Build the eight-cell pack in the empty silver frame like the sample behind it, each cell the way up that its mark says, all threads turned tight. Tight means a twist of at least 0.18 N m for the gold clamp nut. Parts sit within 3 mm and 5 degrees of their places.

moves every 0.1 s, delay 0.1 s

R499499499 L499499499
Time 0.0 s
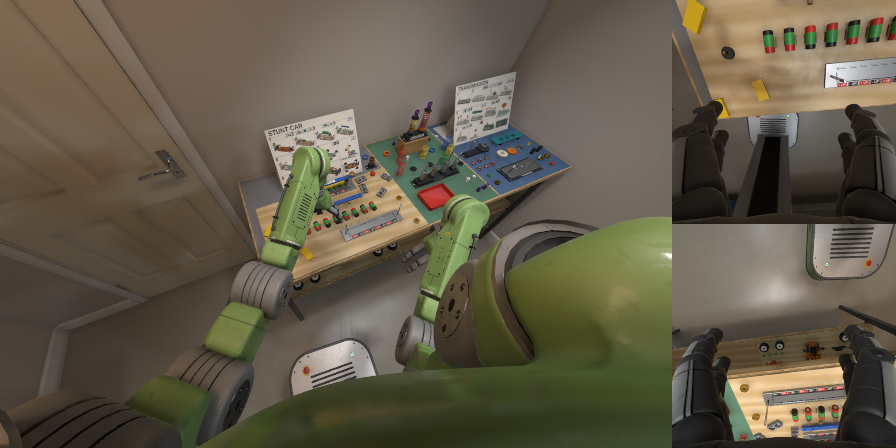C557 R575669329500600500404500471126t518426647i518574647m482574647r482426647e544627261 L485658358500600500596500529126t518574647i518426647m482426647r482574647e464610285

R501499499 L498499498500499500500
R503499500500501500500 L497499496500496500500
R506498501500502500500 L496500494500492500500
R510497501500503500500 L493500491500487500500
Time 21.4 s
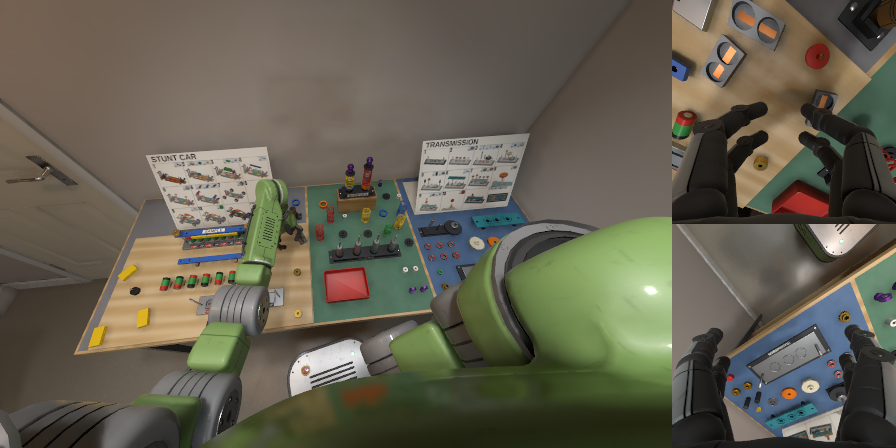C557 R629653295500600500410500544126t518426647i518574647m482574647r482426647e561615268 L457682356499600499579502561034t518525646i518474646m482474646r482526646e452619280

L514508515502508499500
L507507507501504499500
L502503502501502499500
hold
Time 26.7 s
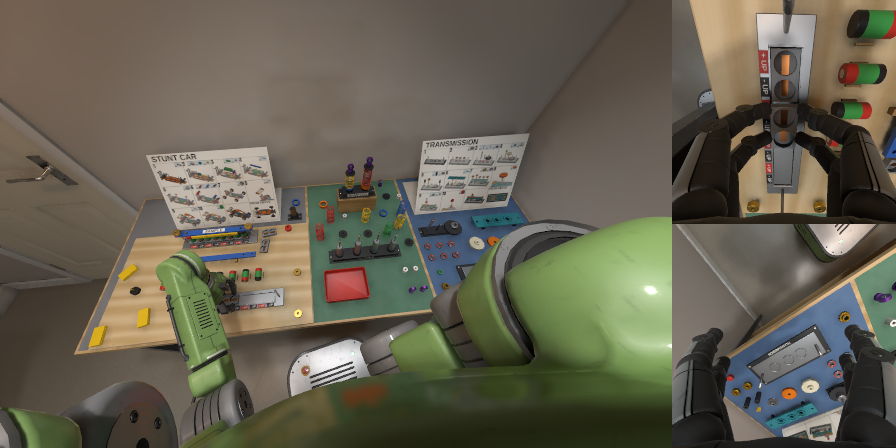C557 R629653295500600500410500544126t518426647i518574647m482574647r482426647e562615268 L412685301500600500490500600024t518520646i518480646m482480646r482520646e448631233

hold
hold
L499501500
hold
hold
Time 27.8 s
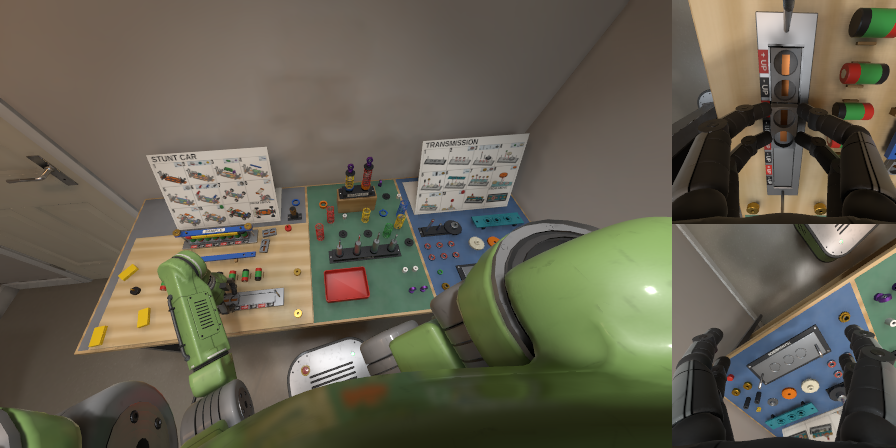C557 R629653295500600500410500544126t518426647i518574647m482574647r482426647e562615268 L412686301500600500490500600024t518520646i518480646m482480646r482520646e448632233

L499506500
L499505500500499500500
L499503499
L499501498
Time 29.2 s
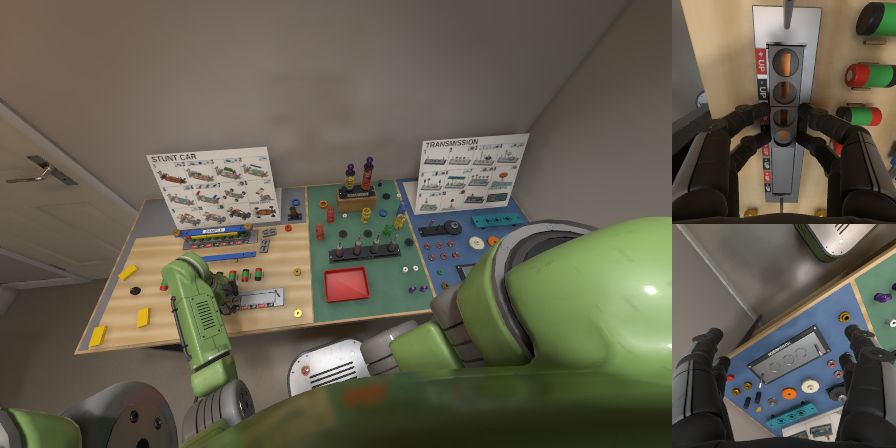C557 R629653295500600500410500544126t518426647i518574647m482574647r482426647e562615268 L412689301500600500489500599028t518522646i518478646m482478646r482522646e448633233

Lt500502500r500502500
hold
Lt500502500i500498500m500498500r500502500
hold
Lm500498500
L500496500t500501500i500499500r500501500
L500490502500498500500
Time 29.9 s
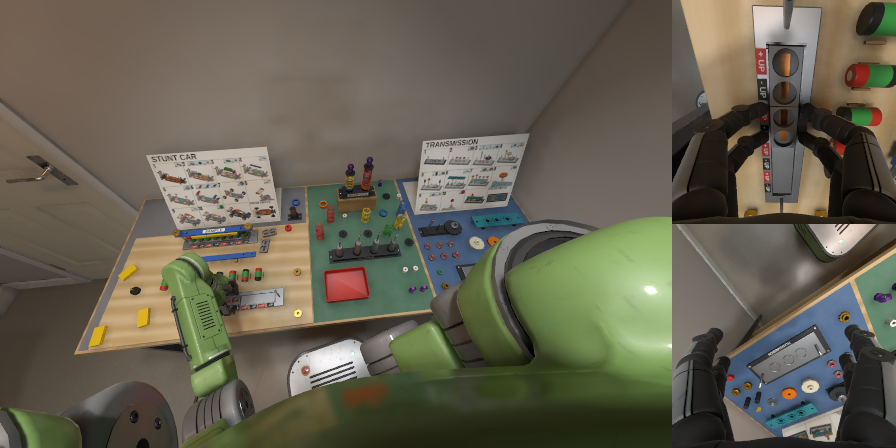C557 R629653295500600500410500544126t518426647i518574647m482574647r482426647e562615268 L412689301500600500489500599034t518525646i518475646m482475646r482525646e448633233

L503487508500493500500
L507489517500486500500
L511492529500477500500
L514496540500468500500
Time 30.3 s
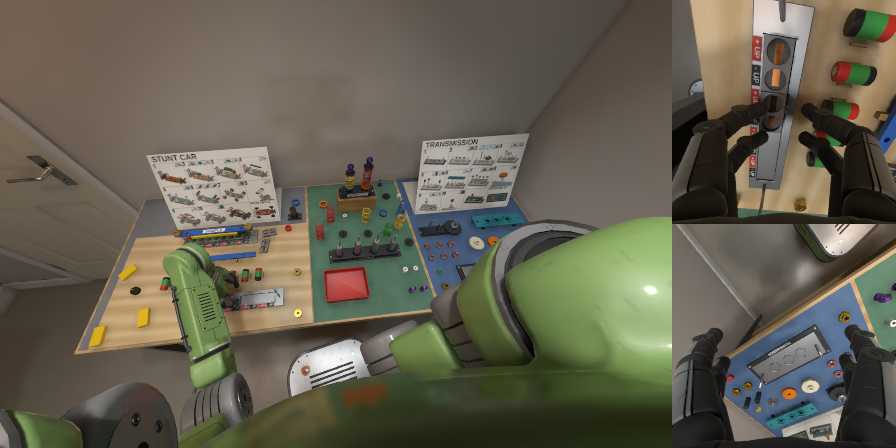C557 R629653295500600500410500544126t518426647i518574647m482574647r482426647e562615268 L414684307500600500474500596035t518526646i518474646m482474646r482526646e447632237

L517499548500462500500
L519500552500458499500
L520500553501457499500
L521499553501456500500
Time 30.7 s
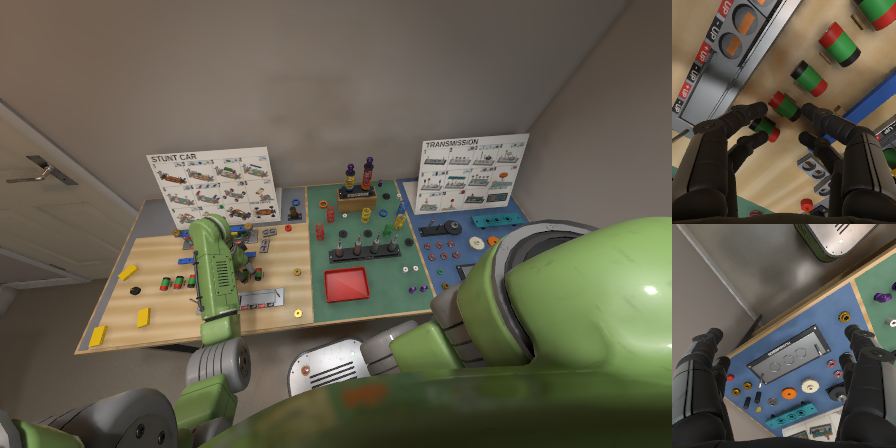C557 R629653295500600500410500544126t518426647i518574647m482574647r482426647e562615268 L422684328500600499424501565035t518526646i518474646m482474646r482526646e443632252

L519499548501460500500
L516499541501466500500
L511502531501474500500
L507505520501483500500
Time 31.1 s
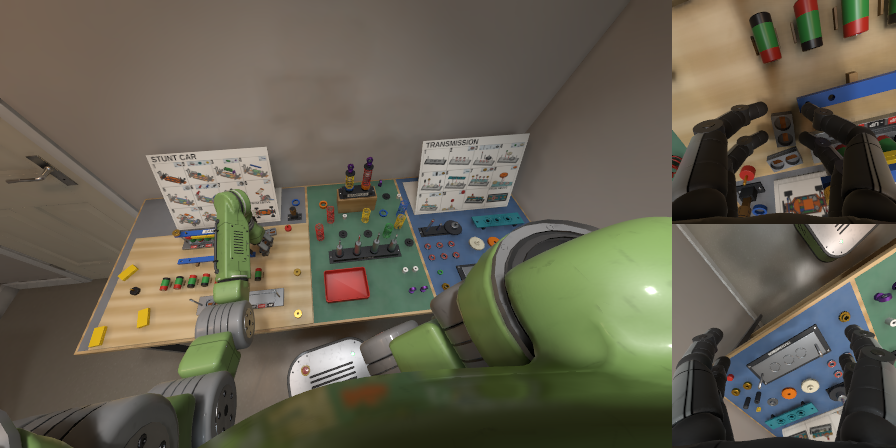C557 R629653295500600500410500544126t518426647i518574647m482574647r482426647e562615267 L430684348500600499401500515035t518526646i518474646m482474646r482526646e442629271

L503505509502490500500
L500502502
hold
hold
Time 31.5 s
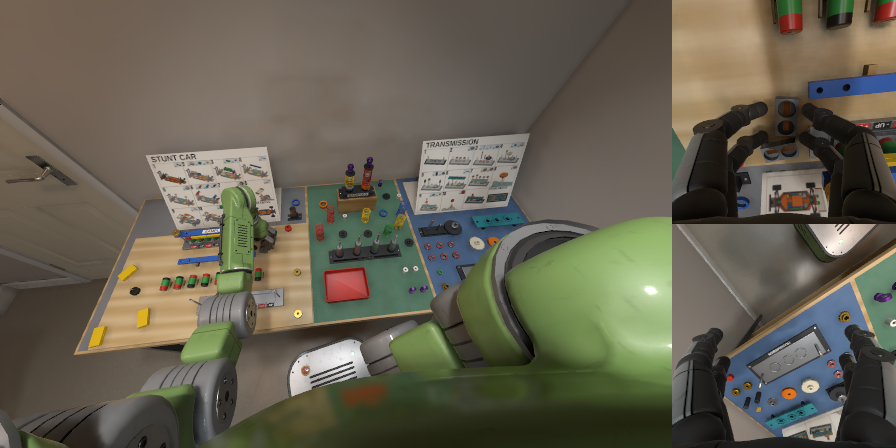C557 R629653295500600500410500544126t518426647i518574647m482574647r482426647e562615267 L431686352499600500400499502035t518526646i518474646m482474646r482526646e443628276

hold
L500503500
L500507501
L499510501
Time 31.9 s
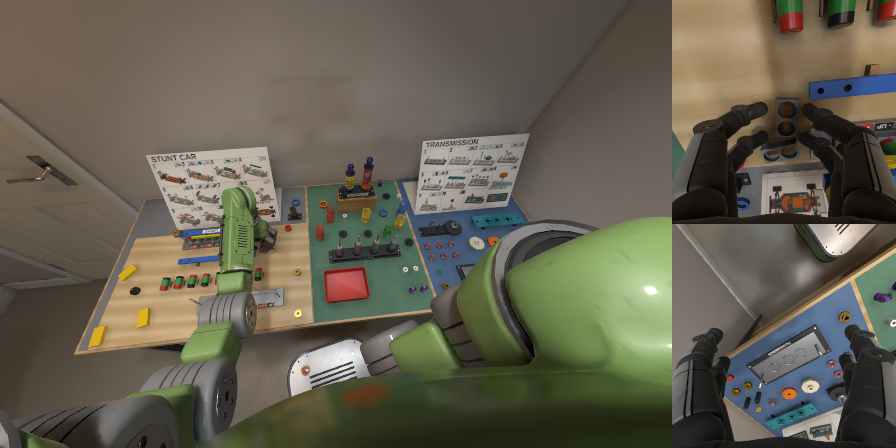C557 R629653295500600500410500544126t518426647i518574647m482574647r482426647e562615268 L431687353500600500400500502035t518526646i518474646m482474646r482526646e443628276

L499511500500500499500
L499509499
L499505499
hold
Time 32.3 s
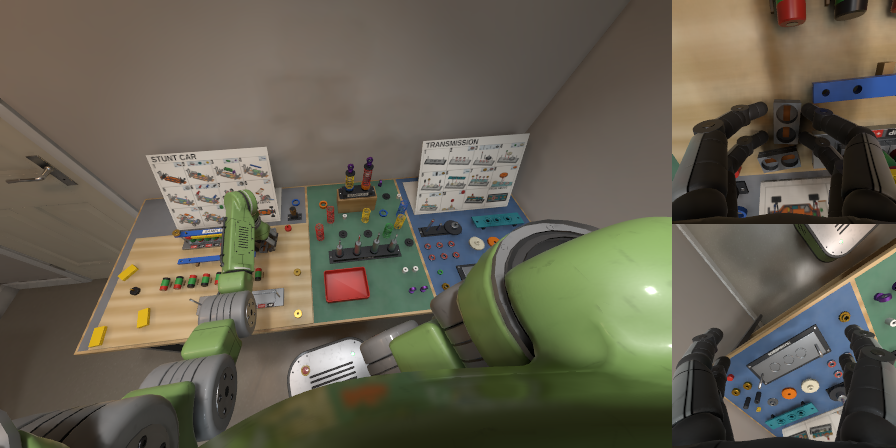C557 R629653295500600500410500544126t518426647i518574647m482574647r482426647e562615268 L431691353500600500400500502035t518526646i518474646m482474646r482526646e442629277

hold
Lt500498500i500502500m500502500r500498500
Lt500496500i500505500m500505500r500496500
Lt500496500
Lt500496500i500504500m500504500r500496500
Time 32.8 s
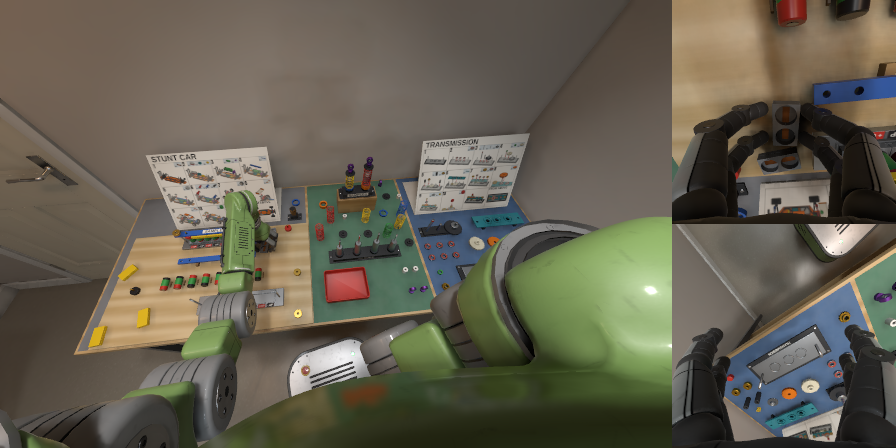C557 R629653295500600500410500544126t518426647i518574647m482574647r482426647e562615268 L431691353500600500400500502032t518524646i518476646m482476646r482524646e442629276

Lt500491497i500513496m500513496r500487496
Lt500483494i500525490m500525490r500475490
Lt500480492i500529487m500528487r500472487
Lt500484494i500524490m500524490r500476490
Lt500486494i500521491m500521491r500479491
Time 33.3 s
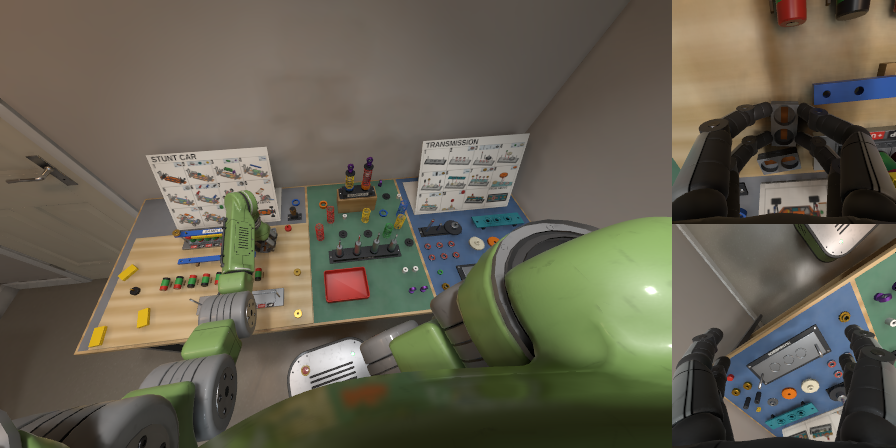C557 R629653295500600500410500544126t518426647i518574647m482574647r482426647e562615268 L431691353500600500400500502024t518520646i518480646m482480646r482520646e442629276

Lt500487495i500519493m500518493r500481493
Lt500488496i500517494m500517494r500483494
L500499499500501500500t500489496i500516494m500516494r500484494
L500493498m500515494
L499486495500503500500t500490496
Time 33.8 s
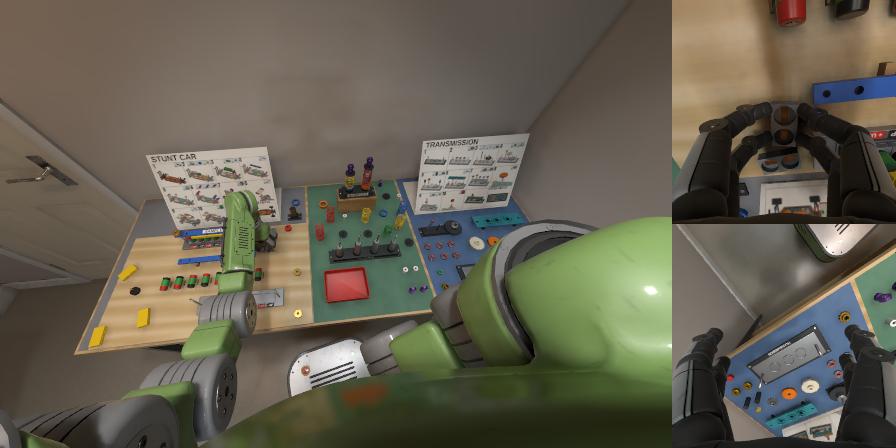C557 R629653295500600500410500544126t518426647i518574647m482574647r482426647e562615268 L431691353500600500400500503024t518521646i518480646m482480646r482521646e442629276

L498482487500509500500i500515494m500515495r500485495
L497481478500517500500
L496488465500527500500t500489496i500517494m500516494r500483494
L495495455500535500500t500488495i500518493m500518493r500482493
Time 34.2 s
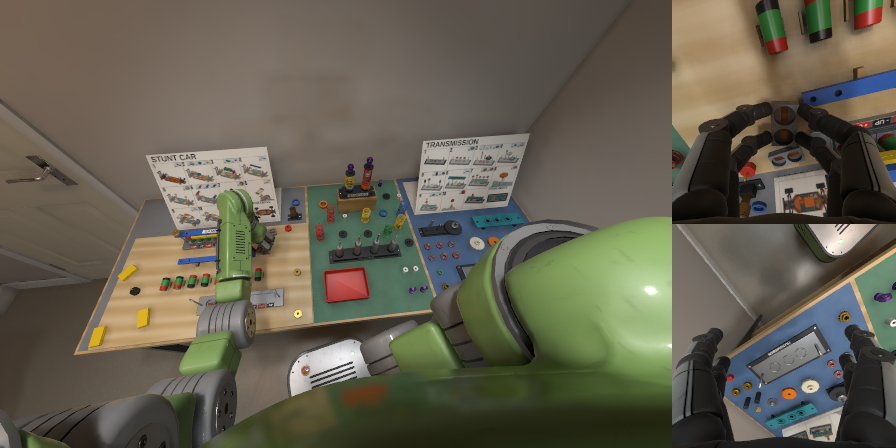C557 R629653295500600500410500544126t518426647i518574647m482574647r482426647e562615267 L431684346500600501403500522024t518521646i518480646m482480646r482521646e443630271

L495499448499541500500t500487495
L495500446499544500500
L494501444499544500500i500519493m500519493r500481493
L494501446499543500500i500520492
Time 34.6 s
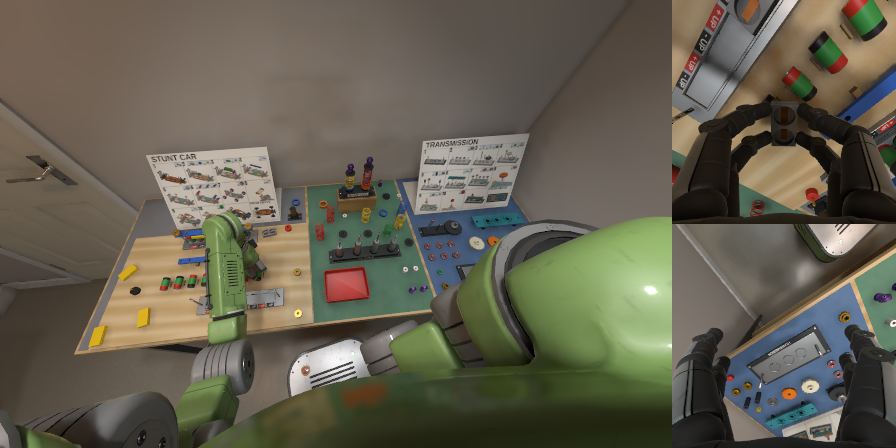C557 R629653295500600500410500544126t518426647i518574647m482574647r482426647e562615268 L429683324500600501434500575024t518520646i518480646m482480646r482520646e445633252

L494501452499539500500
L496502460499532500500
L498505472499522500500
Re500501500 L498507483499513500500e505494485
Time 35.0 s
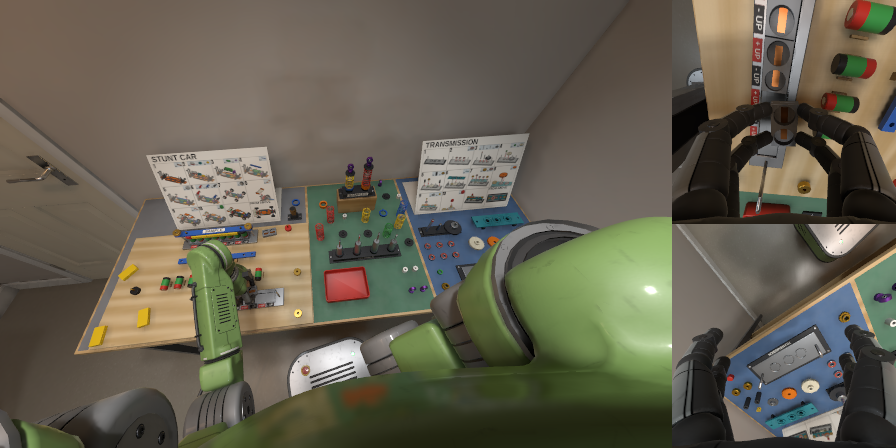C557 R629653295500600500410500544126t518426647i518574647m482574647r482426647e562615268 L427684305500600500481500598024t518520646i518480646m482480646r482520646e449633234

L498504492500506500500
L499501498500502500500
hold
hold
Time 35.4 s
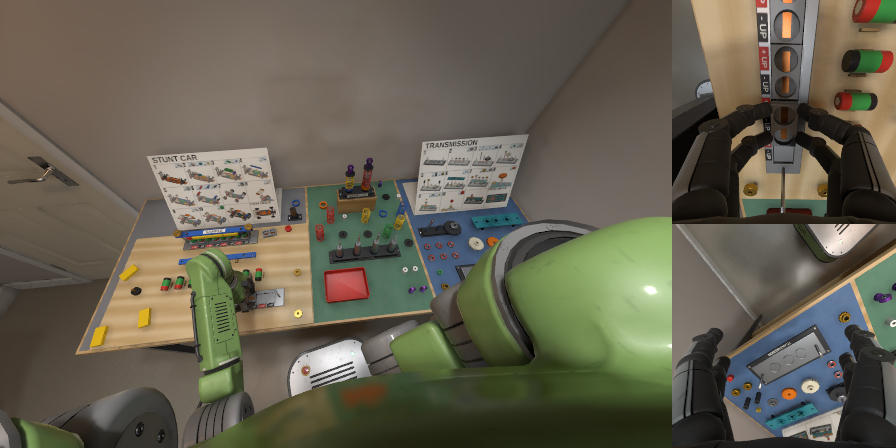C557 R629654295500600500410500544126t518426647i518574647m482574647r482426647e562616268 L426686302500600500490500599024t518520646i518480646m482480646r482520646e450632229

L500501499
L500503499
L500505500
L500506500
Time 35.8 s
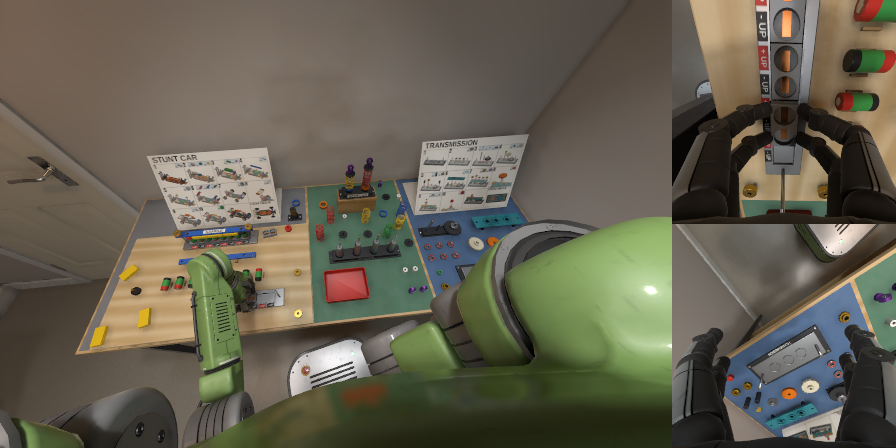C557 R629654295500600500410500544126t518426647i518574647m482574647r482426647e562616268 L426687302500600500490500599024t518520646i518480646m482480646r482520646e450632230

L499505500
L498504499
hold
L500501498
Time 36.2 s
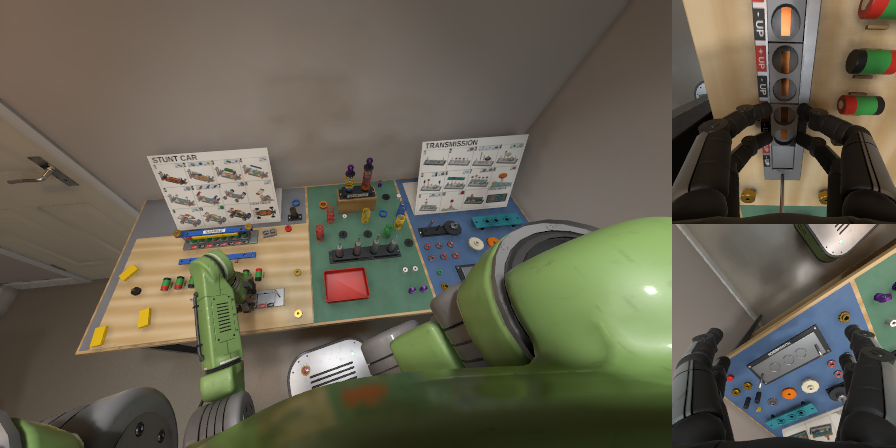C557 R629654295500600500410500544126t518426647i518574647m482574647r482426647e562616268 L426689302500600499490501599024t518520646i518480646m482480646r482520646e450633230

L500502499
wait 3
Lt500493498i500510497m500510497r500490497
Lt500501500i500501500m500501500r500499500
Li500499500m500499500r500501500
Lt500501500i500499500m500498500r500501500
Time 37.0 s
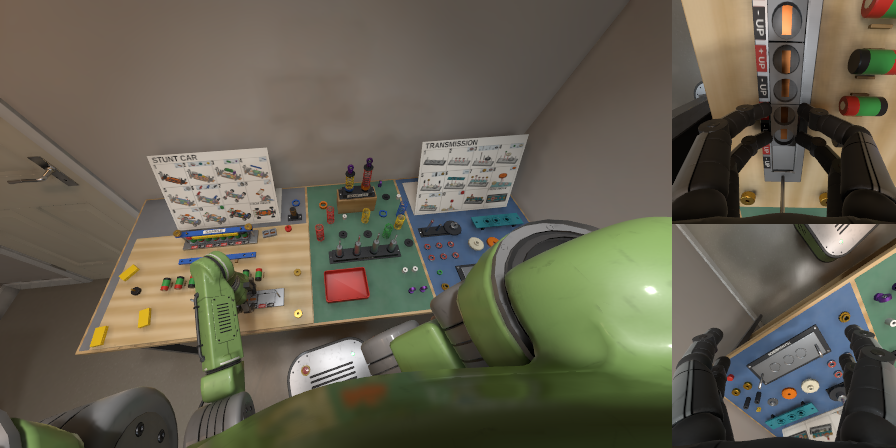C557 R629654295500600500410500544126t518426647i518574647m482574647r482426647e562616268 L426690302500600500490500599027t518522646i518479646m482479646r482522646e450633229

Lt500501500i500498500m500498500r500502500
Lt500502500
hold
Li500498500m500498500r500501500
Lt500501500i500498500r500501500
Li500498500m500498500r500502500
L499496499t500501500i500498500
L499489500m500499500
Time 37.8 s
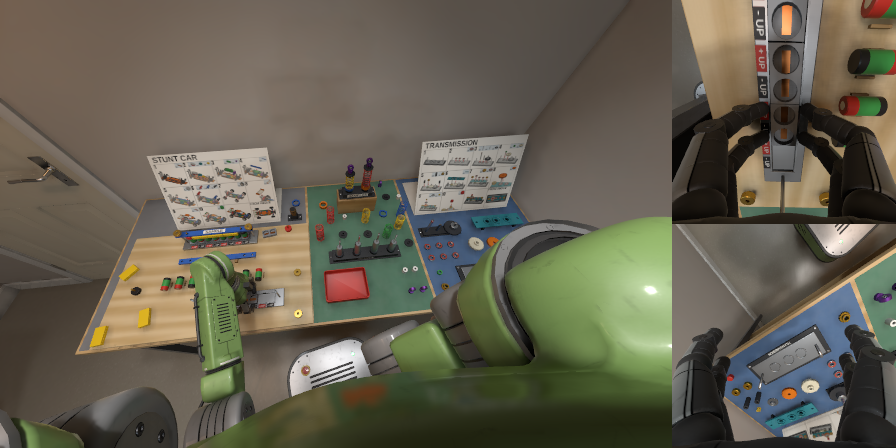C557 R629654295500600500410500544126t518426647i518574647m482574647r482426647e562616268 L426690302500600500490500599033t518525646i518475646m482475646r482525646e450633229

L500477503
L501464508500499500500
L501455519
L502452533500498500500
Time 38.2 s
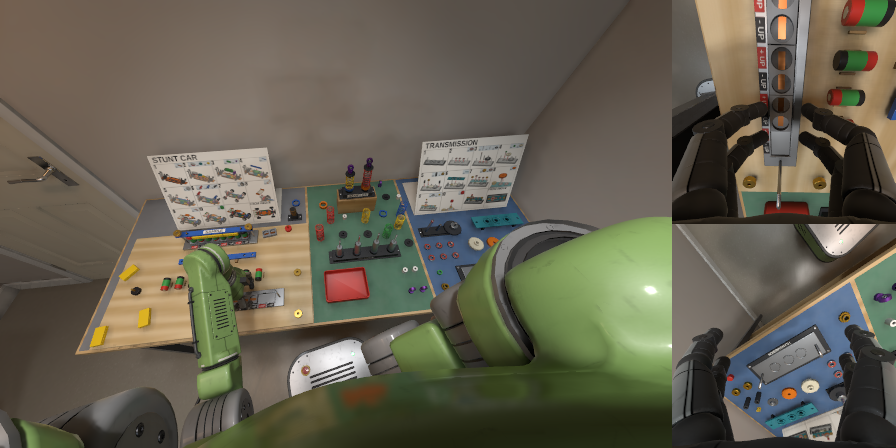C557 R629654295500600500410500544126t518426647i518574647m482574647r482426647e562616268 L426680304500600500489500599035t518525646i518474646m482474646r482526646e449630232

L503458546499497500500i500501500
L504469556499497500500
L504482561500496500500
L505494562501496499500
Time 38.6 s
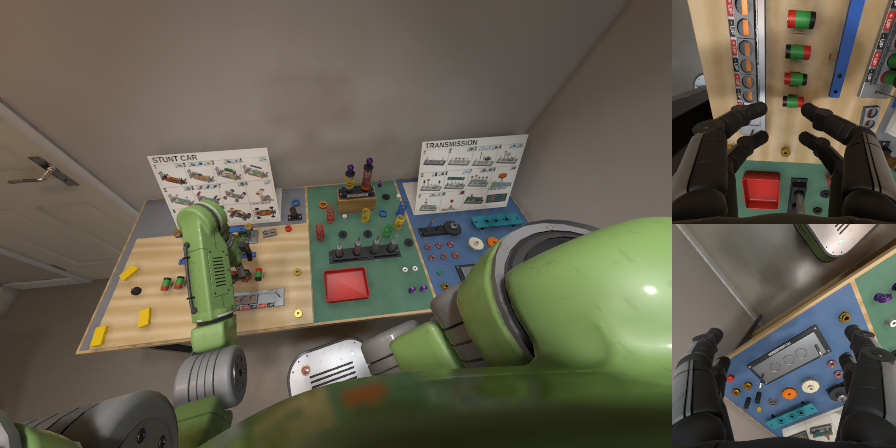C557 R629654295500600500410500544126t518426647i518574647m482574647r482426647e562616268 L428662323499600499485501599035t518525646i518474646m482474646r482526646e444621252

L505506561501496499500
L504517560502496500500
L504527555502497501500
L503537547502497500500
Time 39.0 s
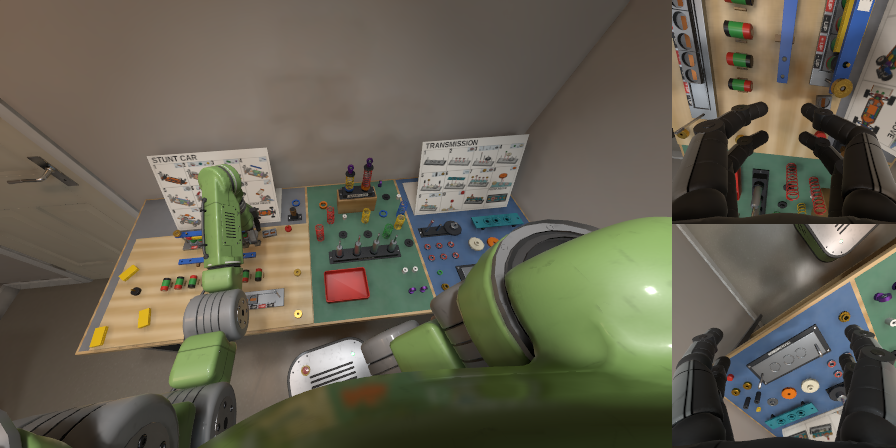C557 R629654295500600500410500544126t518426647i518574647m482574647r482426647e562616268 L430664350500600498479502598034t518525646i518475646m482474646r482526646e442618277

L502541535
L501540521503499500500
L500532509503499500500
L500522501
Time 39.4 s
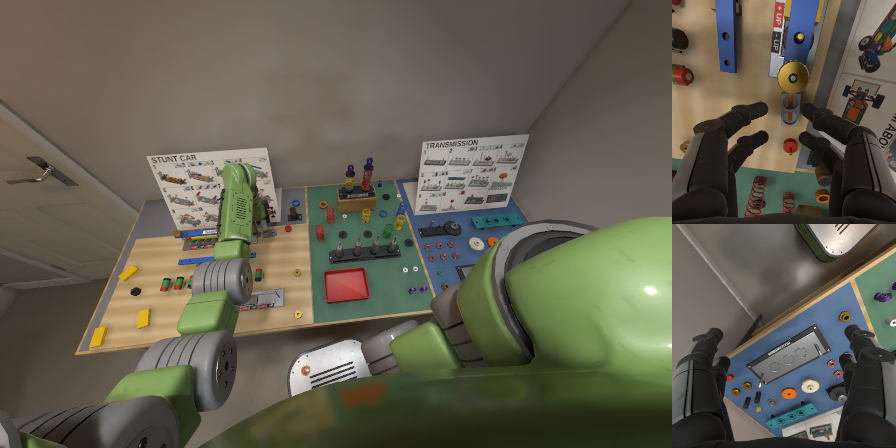C557 R629654295500600500410500544126t518426647i518574647m482574647r482426647e562616267 L432680366500600498477502597034t518525646i518475646m482474646r482526646e441616291

L499513498
hold
L499501499
hold
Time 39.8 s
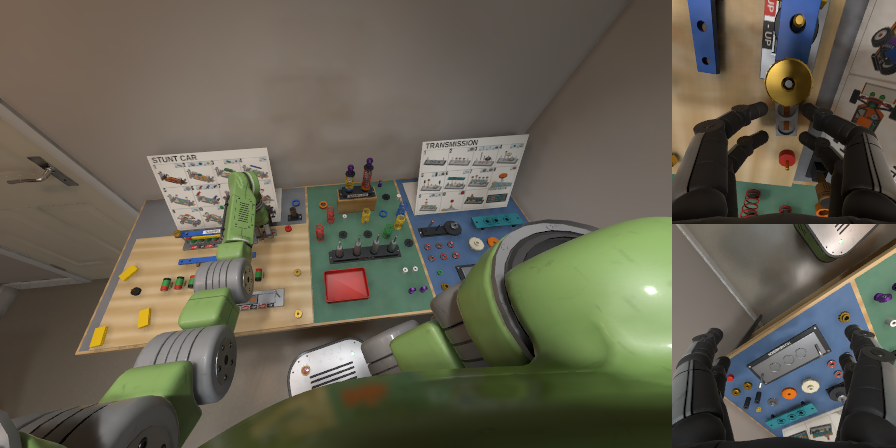C557 R629654295500600500410500544126t518426647i518574647m482574647r482426647e562616268 L432687367500600500476500597034t518525646i518475646m482474646r482526646e441617291

hold
L499503498e500506501
L499506498500499500500
L499509499
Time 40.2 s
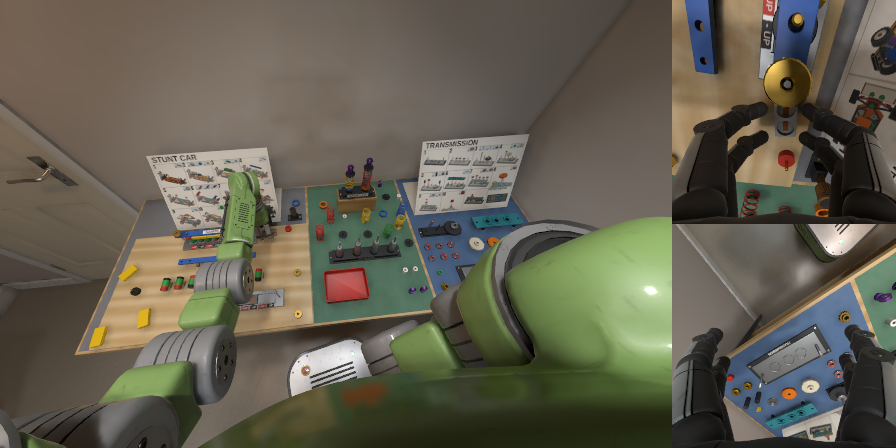C557 R629653295500600500410500544126t518426647i518574647m482574647r482426647e562616267 L432687367500600500476500597034t518525646i518475646m482474646r482526646e441617291

L499510500
L500510498
L500505498
L500502499
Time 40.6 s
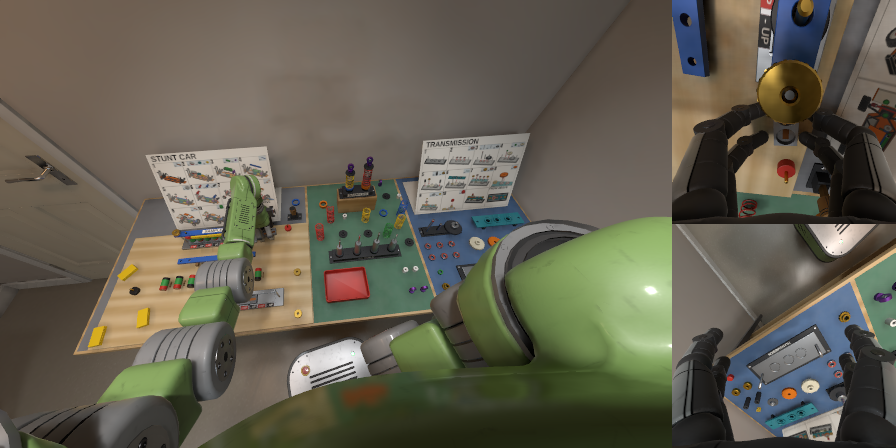C557 R629653295500600500410500544126t518426647i518574647m482574647r482426647e562615267 L432690367500600500475500597034t518525646i518475646m482474646r482526646e441618291

L499500499
hold
Lt500498500i500502500m500502500r500498500
Lt500496500i500504500m500504500r500496500
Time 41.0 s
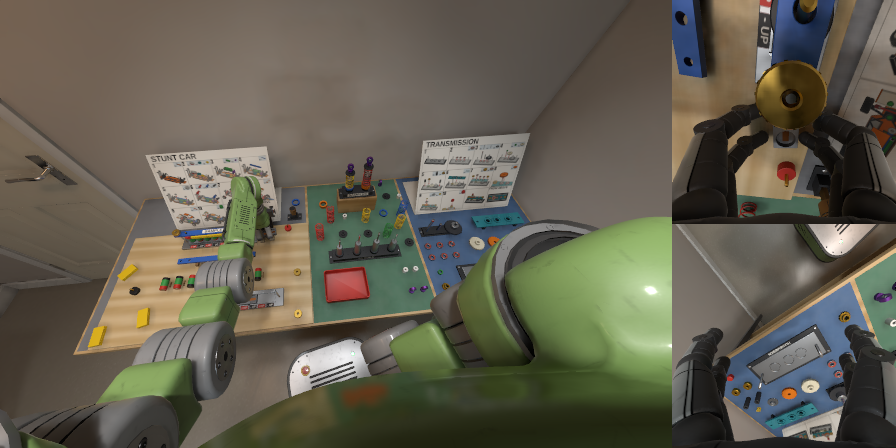C557 R629653295500600500410500544126t518426647i518574647m482574647r482426647e562615268 L431691367500600500475500597034t518525646i518475646m482474646r482526646e441618292

Li500504500m500504500r500496500
Lt500496500i500504500m500504500r500496500
Lt500496499i500507498m500507498r500493498
Lt500487495i500521492m500520492r500480492
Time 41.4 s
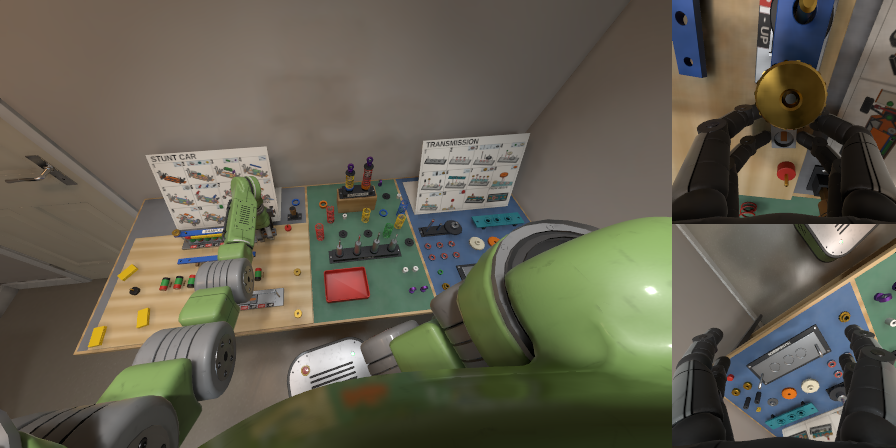C557 R629653295500600500410500544126t518426647i518574647m482574647r482426647e562615268 L431691367500600500475500597027t518522646i518478647m482478646r482522646e441618291

Lt500479491i500531485m500530486r500470486
Lt500482493i500527488m500526489r500473489
Lt500483493i500525489m500524490r500475490
Lt500484494i500523490m500523491r500477491
Lt500485494i500523491m500522491
Li500522491m500521491r500478491
Lm500521492r500479492
Lt500486495i500521492m500520492
L500499498
hold
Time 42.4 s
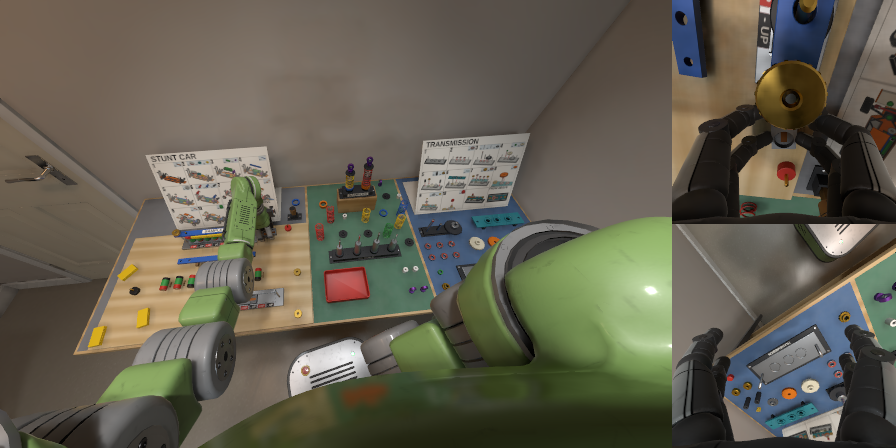C557 R629653295500600500410500544126t518426647i518574647m482574647r482426647e562615268 L431691367500600500475500597024t518520646i518480646m482480645r482521645e441618291

hold
hold
L500492493
L501483485500501500500
L502471472500502500500
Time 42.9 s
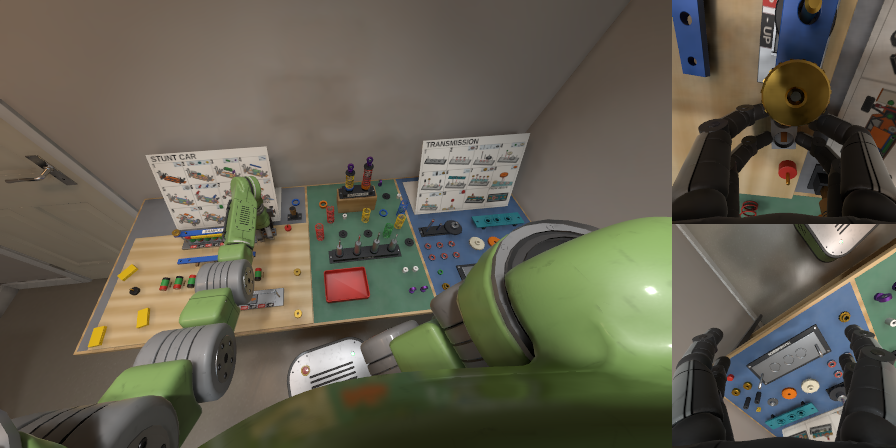C557 R629653295500600500410500544126t518426647i518574647m482574647r482426647e562615267 L432690366500600500475500597024t518520646i518480646m482480645r482521645e441619290

L504462460500502500500
L506464449500503500500
L507472442499504500500
L506485440498504499500
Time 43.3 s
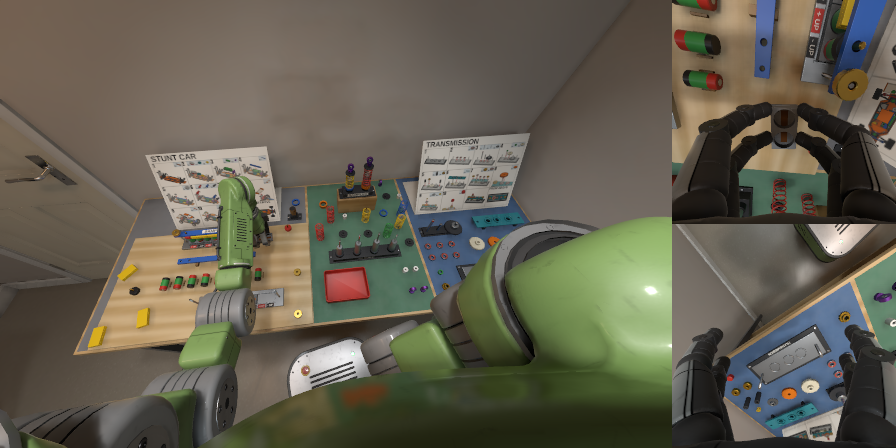C557 R629653295500600500410500544126t518426647i518574647m482574647r482426647e562615267 L434676350499600501479499598024t518520646i518480646m482480645r482521645e444625274

L506496440498504499500
L507507439498504500500
L507515440499504500500i500520492m500519493r500480493
L506523446499504500500
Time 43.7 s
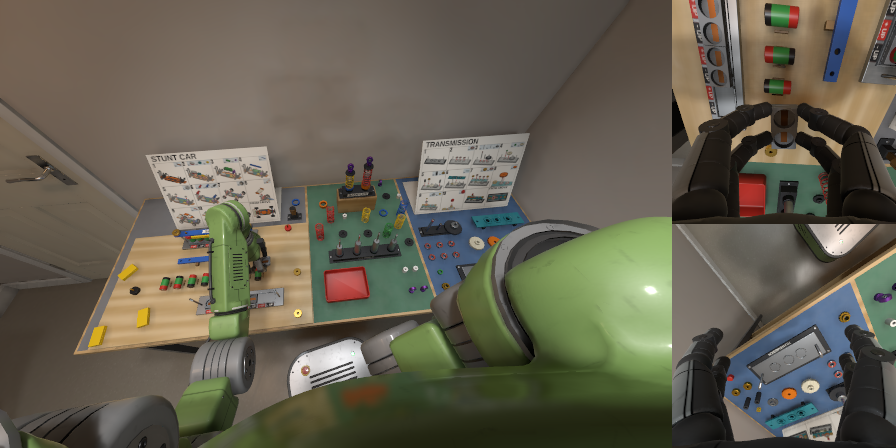C557 R629653295500600500410500544126t518426647i518574647m482574647r482426647e562615268 L437673325500600501484499599024t518520646i518480646m482480645r482521645e447630250

L505527455499503500500
L503523468499502500500
L501515481499502499500
L501507491499501499500
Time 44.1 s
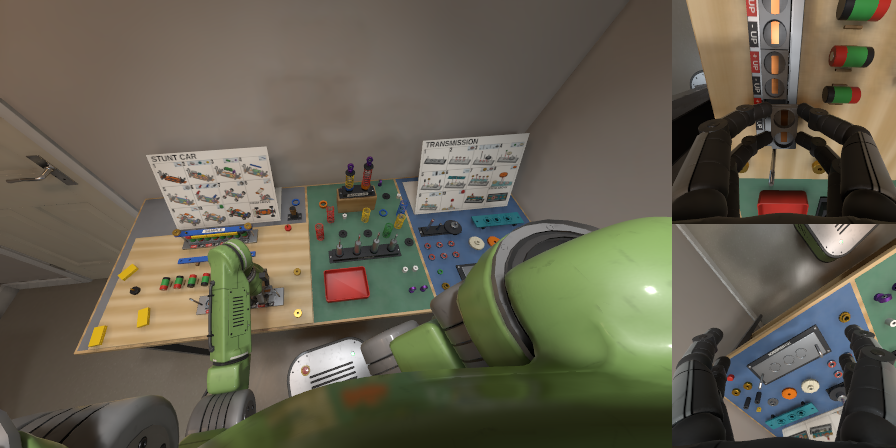C557 R629653295500600500410500544126t518426647i518574647m482574647r482426647e562615268 L439683306499600501489499599024t518520646i518480646m482480645r482521646e449635231

L500502497499500500500
hold
hold
hold
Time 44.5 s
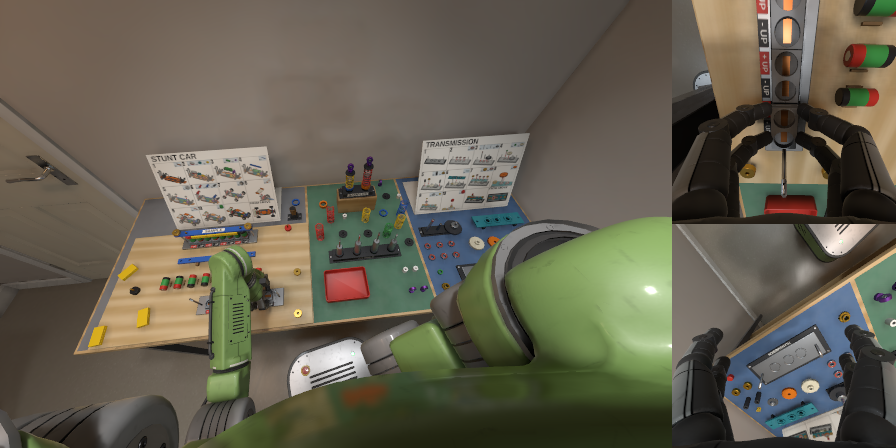C557 R629653295500600500410500544126t518426647i518574647m482574647r482426647e562615268 L439685303500600500490500599024t518520646i518480646m482480645r482521646e450635228

hold
L499501500
L499503500
L500505500
L500506500
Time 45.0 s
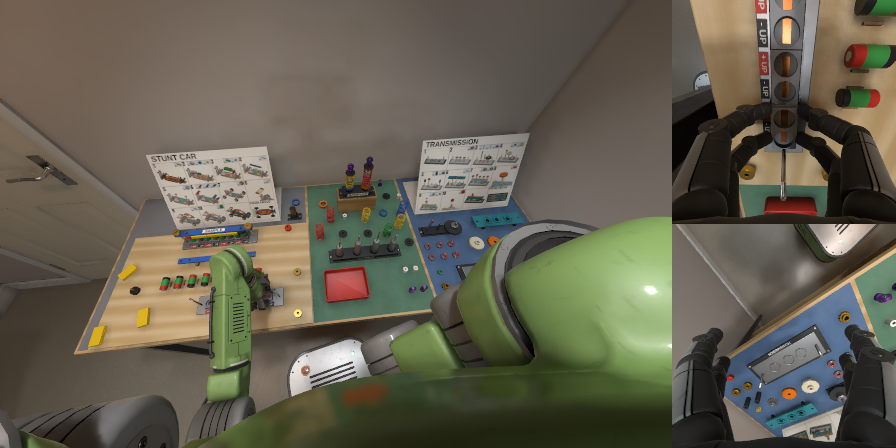C557 R629653295500600500410500544126t518426647i518574647m482574647r482426647e562615268 L439686304500600500490500599024t518520646i518480646m482480645r482521646e450635229

L499505500
L499506499
L499506498
L499506497
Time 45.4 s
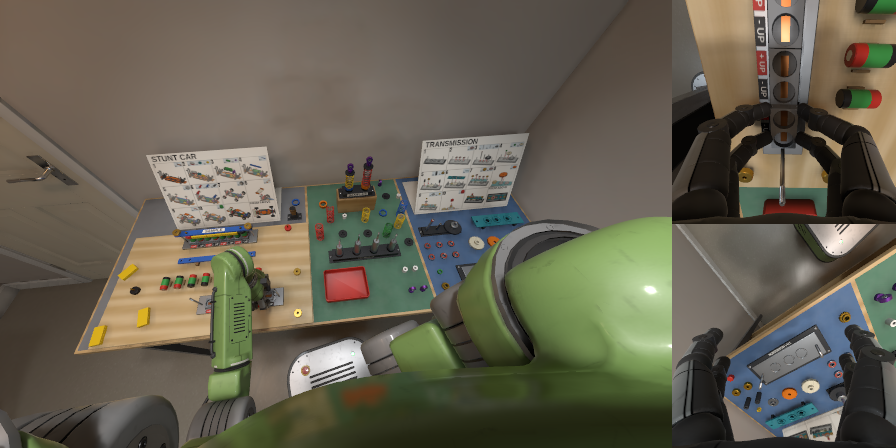C557 R629653296500600500410500544126t518426647i518574647m482574647r482426647e561615269 L439687304499600500490500599024t518520645i518480645m482480646r482520646e449636229

L499507498t500486495i500521492m500520492r500479492
L499508499
hold
Lt500485494i500522492m500521491r500478491
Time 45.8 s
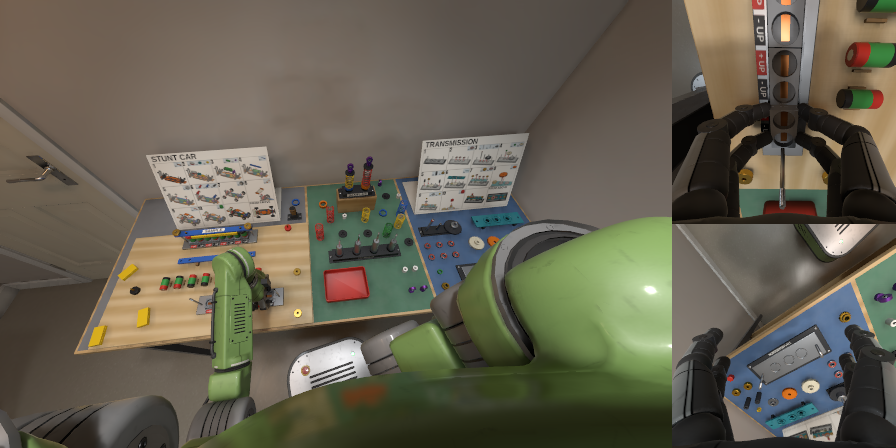C557 R629653295500600500410500544126t518426647i518574647m482574647r482426647e561615268 L439687304499600500490500599024t518520645i518480645m482480646r482520646e449636229

hold
Lm500522491
L499505498i500523491r500477490
L499503498
L499501498t500484494i500524491m500523491r500476490
L499498498
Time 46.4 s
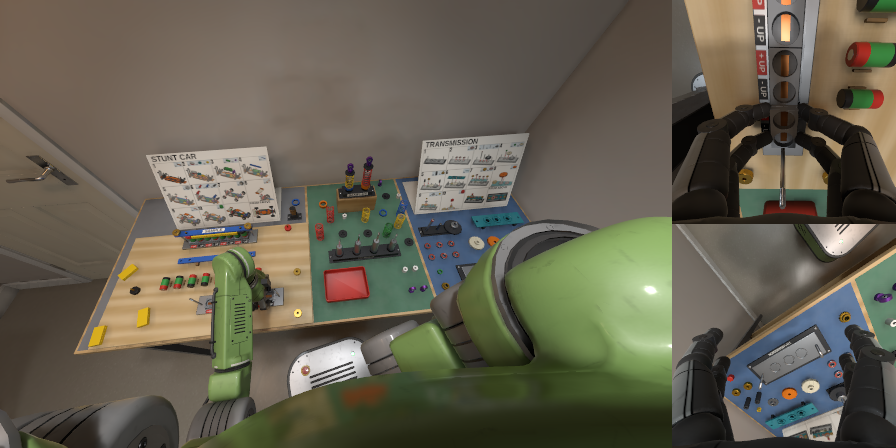C557 R629653295500600500410500544126t518426647i518574647m482574647r482426647e562615268 L439687304499600500490500599024t518520645i518480645m482480646r482520645e449636229

L499495499
L499494499
L499495499
hold
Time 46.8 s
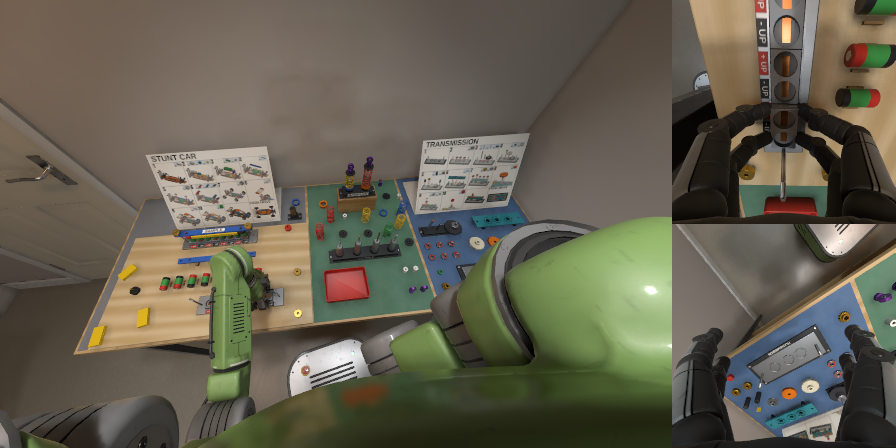C557 R629653295500600500410500544126t518426647i518574647m482574647r482426647e562615268 L439685303500600500490500599024t518520645i518480645m482480646r482520645e450635228

Lt500484494i500523491m500522491r500477491
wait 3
Lt500485494i500522492r500478491
L500500500
hold
hold
Lm500521492
hold
hold
L499501499501500499500
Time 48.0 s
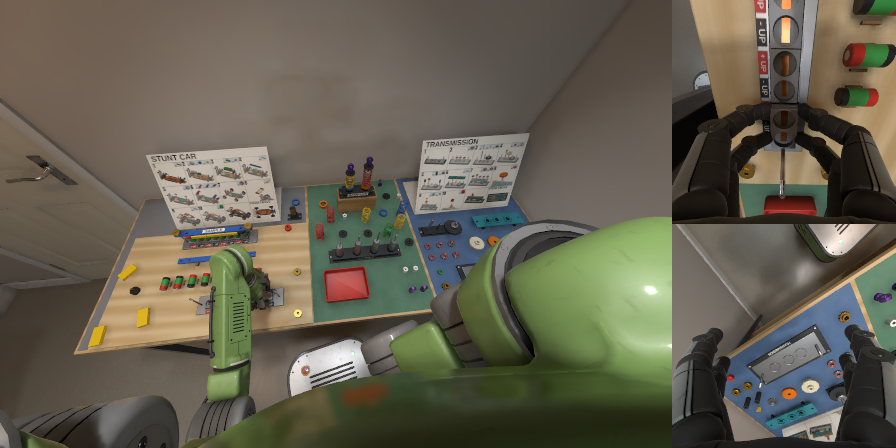C557 R629653295500600500410500544126t518426647i518574647m482574647r482426647e562615268 L439685304500600500490500599024t518520645i518480646m482480646r482520645e450635229

L499503499501500498500
L499504499
L499505500
L499505500
